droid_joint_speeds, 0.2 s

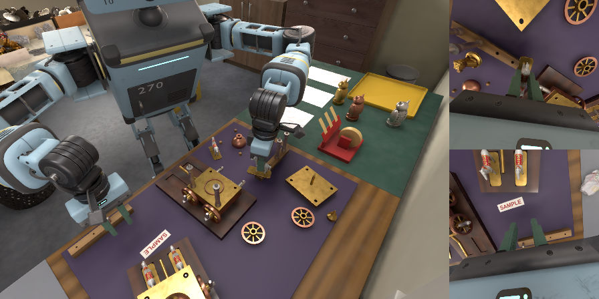R joints 116 54 -79 100 86 -89 33, 552 -293 884, 11 7 -99, 23 -97 -4, 29. L joints 127 25 -98 86 -85 85 -82, 566 114 862, 1 0 -100, 61 -79 1, 14. Torso joints 340. Base. Camera 929 -213 1399, -62 35 -70, 52 86 -3

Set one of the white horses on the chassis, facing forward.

[-0.01, -0.01, -0.01, -0.01, -0.01, 0.01, 0.00, 0.74, 0.16, 0.10, 0.04, 0.81, 0.10, 0.04, 0.40, 1.00, 0.005, 0.000, 0.000, 0.00]
